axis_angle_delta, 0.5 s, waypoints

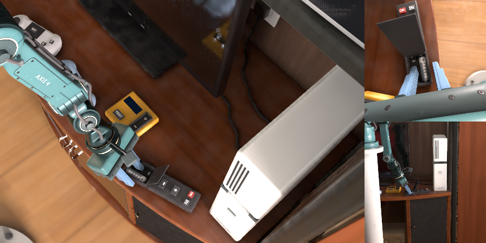R 478 -157 26, 16 -44 -88, -94 -33 0, 32. Camera 297 -433 1008, 32 28 -91, 74 -67 6

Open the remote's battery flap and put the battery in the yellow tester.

position: 1.6 0.2 1.8; rotation: -0.35 0.94 0.00 17.0; gripper: 1.6
